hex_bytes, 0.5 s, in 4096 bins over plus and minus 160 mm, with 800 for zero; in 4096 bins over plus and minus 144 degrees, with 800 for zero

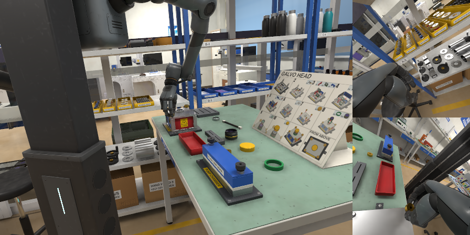R -44 270 1021, 0 100 1, -37 1 -93, 16, tips 16 30 123, 25 63 124, 6 62 123, -13 40 62. L -592 289 1117, 1 100 0, 46 -1 -89, 12, tips 16 -32 123, 25 -61 124, 6 -61 125, -13 -40 67. Base. Camera 377, -2 28 96, 100 8 0

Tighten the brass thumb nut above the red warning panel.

7F18227FF805803B50F7B7DF6F988480D89183B8008828477FF80D7D8800800800800800800DEF8008008008008008008008008008008008008008007FF
